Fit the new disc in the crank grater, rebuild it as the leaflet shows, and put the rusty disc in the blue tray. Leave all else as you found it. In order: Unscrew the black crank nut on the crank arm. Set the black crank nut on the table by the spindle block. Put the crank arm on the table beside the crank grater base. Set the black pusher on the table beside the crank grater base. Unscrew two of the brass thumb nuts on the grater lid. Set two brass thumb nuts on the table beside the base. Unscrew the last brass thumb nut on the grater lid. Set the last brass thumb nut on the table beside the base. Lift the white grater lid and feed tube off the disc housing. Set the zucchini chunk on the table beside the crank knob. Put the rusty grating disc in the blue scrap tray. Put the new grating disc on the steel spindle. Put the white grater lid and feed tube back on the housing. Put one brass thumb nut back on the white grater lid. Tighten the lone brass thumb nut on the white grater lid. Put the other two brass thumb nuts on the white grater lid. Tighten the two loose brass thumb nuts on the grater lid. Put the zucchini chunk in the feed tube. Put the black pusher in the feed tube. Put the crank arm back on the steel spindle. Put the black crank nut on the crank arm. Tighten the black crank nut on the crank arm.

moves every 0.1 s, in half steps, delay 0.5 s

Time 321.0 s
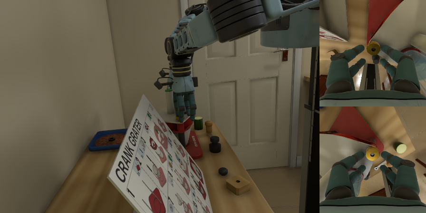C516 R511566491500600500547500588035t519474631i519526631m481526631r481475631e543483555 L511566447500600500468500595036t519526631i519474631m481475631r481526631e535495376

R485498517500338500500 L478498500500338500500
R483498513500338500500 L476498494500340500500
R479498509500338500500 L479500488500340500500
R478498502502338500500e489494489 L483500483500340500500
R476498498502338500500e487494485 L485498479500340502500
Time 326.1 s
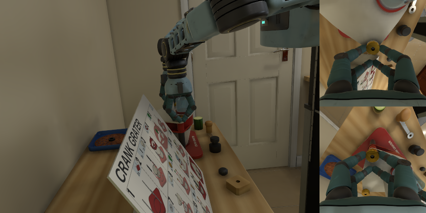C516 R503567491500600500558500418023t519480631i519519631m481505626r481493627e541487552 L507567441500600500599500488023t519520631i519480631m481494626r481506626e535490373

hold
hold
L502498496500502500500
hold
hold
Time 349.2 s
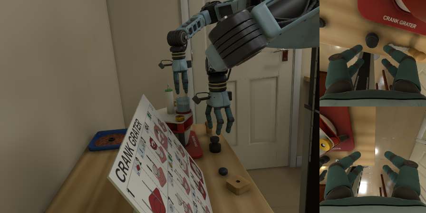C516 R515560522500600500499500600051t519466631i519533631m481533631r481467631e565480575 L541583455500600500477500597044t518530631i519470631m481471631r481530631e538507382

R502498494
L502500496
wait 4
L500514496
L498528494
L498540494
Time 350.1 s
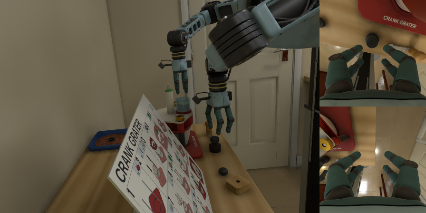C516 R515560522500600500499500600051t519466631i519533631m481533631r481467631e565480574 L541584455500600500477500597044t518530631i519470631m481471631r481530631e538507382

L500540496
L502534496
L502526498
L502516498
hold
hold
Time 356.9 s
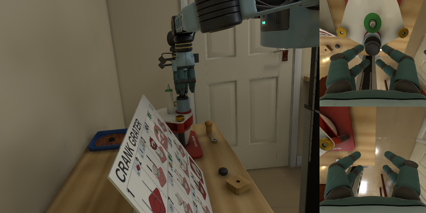C516 R515560522500600500499500600051t519466631i519533631m481533631r481467631e564480574 L517550470500600500499500600043t518529631i519470631m481480630r481521630e531490395

R519502489500512500500t500505500i500495500m500495500r500505500 L504480496r500501500
R538508479500528500500 L502458496m500499501
R565518458500550500500t500505500i500495500m500495500r500505500e500504502 L495436490
R586526440500570500500t500501500m500498500r500502500e492506497 L485426479
R600534423500584500500t500505499i500492498m500493499r500507499 L465430449
R602540411500592500500t500502500i500497500m500498500r500502500 L450440418
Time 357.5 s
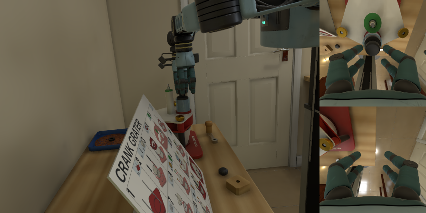C516 R515560522500600500500500600049t519468631i519533631m481532631r481468631e565480574 L517549470500600500499500600042t518529631i519471631m481472630r481528631e531490394

R595548400500596500500t500505499i500493499m500493499r500507499 L444460390
R584552392498598500500t500500501i500501500m500501500r500499500 L451478370
R566560384498600500500i500502500 L468498359
R548564381498598500500m500503501r500497501e414566408 L488510357498500500500
R524570381498598500500t500499500e421574398 L512522358
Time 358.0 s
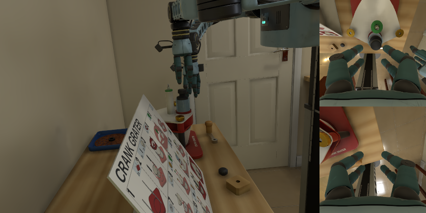C516 R531566511500600501543500590034t519474631i519525631m481525631r481475631e563482573 L512537464500600500499500600042t518529631i519471631m481471631r481529631e531484389

R504574388498594500500e437576397 L534530364
R488572407498584500500 L549540377
R481566430498568500500 L557544398
R485556461498546500500 L551544427
R491546483 L539538455
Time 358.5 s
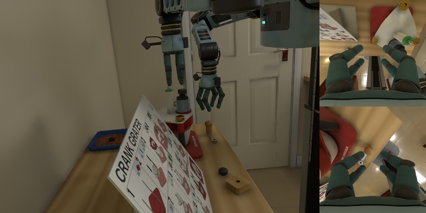C516 R542578489500600501589500545035t519474632i519525631m481526631r481474631e547493559 L506535438500600500499500600042t518529631i519471631m481471631r481529631e537484367

R496530498 L524524478
R498516502500504502500
hold
L502502500
hold
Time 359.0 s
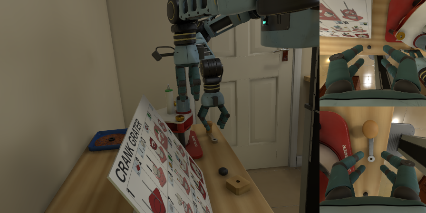C516 R540590475501600500600499503036t519474631i519526631m481526631r481474631e542505546 L515543418499600500499500600042t518529631i519471631m481471631r481529631e549487350

hold
hold
hold
hold
R502500502 L504498502
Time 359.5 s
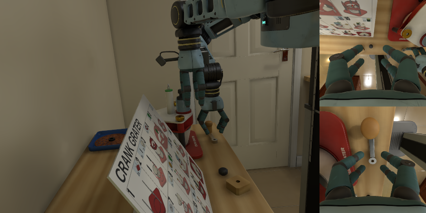C516 R540593475500600500600500502036t519474631i519526631m481526631r481474631e542506545 L516545417500600500499500600042t518529631i519471631m481471631r481529631e550487349

L504498504
R502500502
R502500502
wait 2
R500514502500494500500
R500530502498488500500
R500540502
R500542502
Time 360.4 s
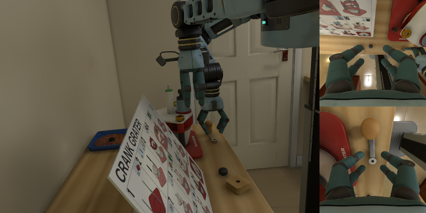C516 R540593476500600500600500502036t519474631i519526631m481526631r481474631e542506545 L516545418500600500499500600042t518529631i519471631m481471631r481529631e550487349

R500534500
R502526500
R502516500
hold
hold
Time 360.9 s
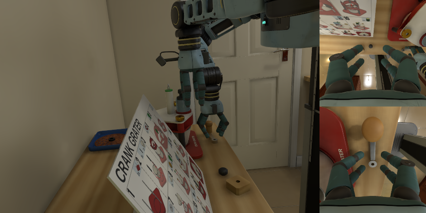C516 R539598476501600500600499507036t519474631i519526631m481526631r481474631e543508544 L516545418500600500499500600042t518529631i519471631m481471631r481529631e550487349

hold
R502500500
R502498500
hold
Rt500501500
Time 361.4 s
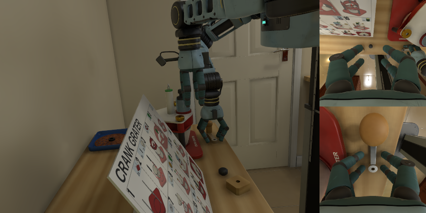C516 R539601476500600499600500507036t519474631i519526631m481526631r481474631e543510543 L516545418500600500499500600042t518529631i519471631m481471631r481529631e550487349

hold
hold
Rm500499501r500501501
hold
hold
Rm500498501r500502501
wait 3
Rm500498501
hold
hold
Rm500499500
hold
hold
R500500502
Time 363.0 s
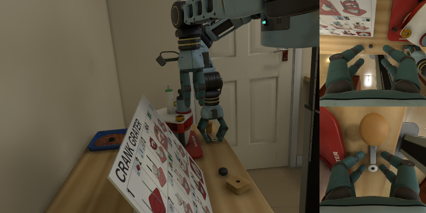C516 R539601476501600499600500507035t519474631i519526631m481523634r481476633e543510543 L516545418500600500499500600042t518529631i519471631m481471631r481529631e550487349

R500498502
hold
R502498500
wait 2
R502498500
Rm500496499r500504499
Rr500502500
hold
Rm500497500r500502501
Rr500502500
Rm500497500r500503500
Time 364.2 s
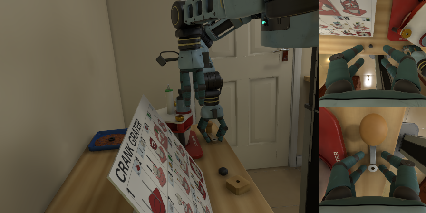C516 R539601476500600499600500507035t519474631i519526631m481522633r481477633e543510544 L516545418500600500499500600042t518529631i519471631m481471631r481529631e550487349

Rm500497500r500503500
hold
Rm500496499r500504499
hold
hold
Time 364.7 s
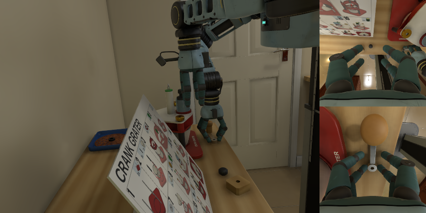C516 R539601476500600499600500507035t519474631i519526631m481517633r481480633e543509544 L516545418500600500499500600042t518529631i519471631m481471631r481529631e550487349

R502498502490500501500t500505500i500496500m500494498r500506498
R502496504480500501500
R502494506470500498500t500505500i500496500m500495498
R502492506468500498500t500505500i500496500
R502494504476500498500t500505500i500496500
Rt500505500i500496500r500505498
Rt500505500i500496501
Rt500505500i500496501m500496499
R502498500498500500500t500505500i500496501r500504499
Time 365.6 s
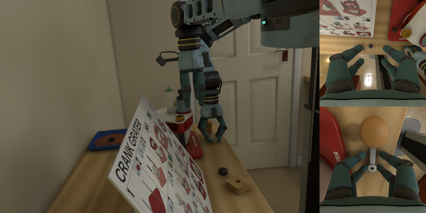C516 R539600476501599489600500507026t519480631i519522631m481517633r481481633e546509550 L516545418500600500499500600042t518529631i519471631m481471631r481529631e550487349

Rt500500499i500494500e496494500
Rt500502499i500497499m500494498r500505498
Rt500509496i500488494m500483493r500516494
Rt500516493i500478489m500473487r500527488
Rt500520490i500472484m500467482r500533483
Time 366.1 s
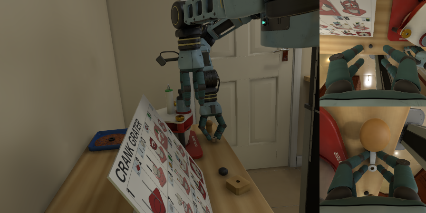C516 R539600476501598481600500507013t519487631i519516631m481517633r481481632e548508553 L516545418500600500499500600042t518529631i519471631m481471631r481529631e550487349

Rt500519491i500473485m500468483
Rt500518491r500531484
R502490500 L506508500500490500500t500498500i500503499m500504499r500497500
R502474500 L512522501500474500500t500495499i500509498m500509498r500492498
R504448500 L522542502500452500500t500499500i500503500m500503500r500498500
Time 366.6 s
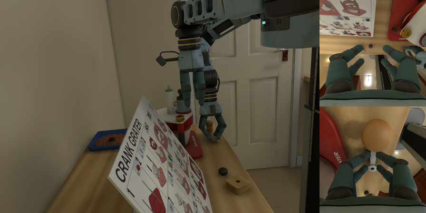C516 R539600476502598480600500507008t519489630i519514631m481516632r481482632e548507553 L516545418500600500499500600042t518529631i519471631m481471631r481529631e550488349

R506418498502500500500 L532560502500430500500t500495499i500507499m500506499r500493499
R508390499 L538572503500416500500t500501501i500497501m500496501r500503501
R510370497504500500500e493438520 L540578503500406502500r500503501
R504358498504500500500 L540582503500404502500
R496354498506498500500 L540582503500404502500m500498500
